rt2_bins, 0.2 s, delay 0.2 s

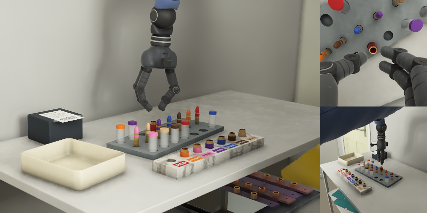R 838 -93 100, 5 5 -100, 70 71 7, 22, tips 0 -23 177, 15 21 178, -15 21 178. Camera 67 1276 472, 47 -85 -24, -87 -49 2

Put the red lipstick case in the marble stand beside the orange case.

0 128 129 111 128 128 128 218 128 128 128 128 128 128 128 128 128
